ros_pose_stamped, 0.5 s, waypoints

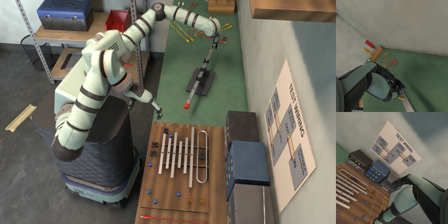R 483 -262 455, 0 0 -100, 100 0 0, 81, tips 13 -10 103, 18 89 104, 3 90 105. L 578 571 149, 0 2 -100, -6 -100 -2, 16, tips 14 -24 104, 18 -54 105, 2 -52 105. Base. Camera 734 -801 1134, -20 62 -76, 95 30 -1
right_pose: {position: {x: 0.4830, y: -0.2623, z: 0.4553}, orientation: {x: -0.708, y: -0.706, z: 0.001, w: 0.001}}
right_gripper: {position: 0.0806}
right_thumb: {thumb_x: 0.0126, thumb_y: -0.0104, thumb_z: 0.1033}
right_index: {index_x: 0.0178, index_y: 0.0890, index_z: 0.1043}
right_middle: {middle_x: 0.0034, middle_y: 0.0896, middle_z: 0.1053}
left_pose: {position: {x: 0.5781, y: 0.5712, z: 0.1486}, orientation: {x: -1.000, y: 0.029, z: -0.001, w: 0.008}}
left_gripper: {position: 0.0162}
left_thumb: {thumb_x: 0.0140, thumb_y: -0.0242, thumb_z: 0.1042}
left_index: {index_x: 0.0175, index_y: -0.0535, index_z: 0.1054}
left_middle: {middle_x: 0.0023, middle_y: -0.0525, middle_z: 0.1052}
base: {forward: 0.0000, left: 0.0000, turn_left: 0.000}

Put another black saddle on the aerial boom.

right_pose: {position: {x: 0.4828, y: -0.2632, z: 0.4552}, orientation: {x: -0.707, y: -0.707, z: 0.000, w: 0.001}}
right_thumb: {thumb_x: 0.0126, thumb_y: -0.0103, thumb_z: 0.1033}
left_pose: {position: {x: 0.5781, y: 0.5706, z: 0.1491}, orientation: {x: -1.000, y: 0.029, z: -0.001, w: 0.008}}
left_gripper: {position: 0.0021}
left_thumb: {thumb_x: 0.0140, thumb_y: -0.0452, thumb_z: 0.0972}
left_index: {index_x: 0.0171, index_y: -0.0404, index_z: 0.1009}
left_middle: {middle_x: 0.0031, middle_y: -0.0440, middle_z: 0.1016}
base: {forward: -0.0157, left: 0.0768, turn_left: -0.001}
